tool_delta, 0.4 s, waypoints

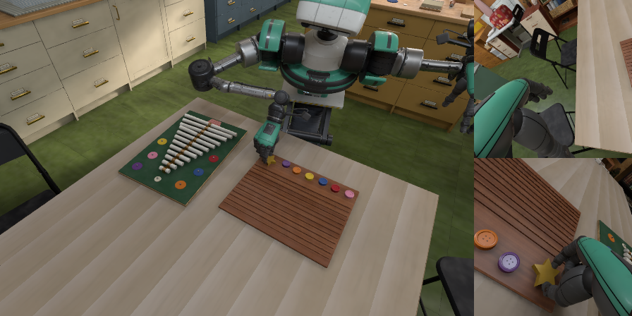R 129 736 755, 1 100 0, -52 0 -86, 10, tips 15 31 124, 15 69 126, 6 43 71, -10 40 63, -21 39 57. L 602 442 625, 0 100 0, 8 0 100, 96, tips 15 12 123, 21 -106 124, 4 -106 125, -13 -107 122, -28 -104 102. Base. Camera 760, 1 70 71, 100 -2 0

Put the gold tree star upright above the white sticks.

R493507472500500506490t501512496i502485496m500500496r500500496l500501497 L500500500 B500500500
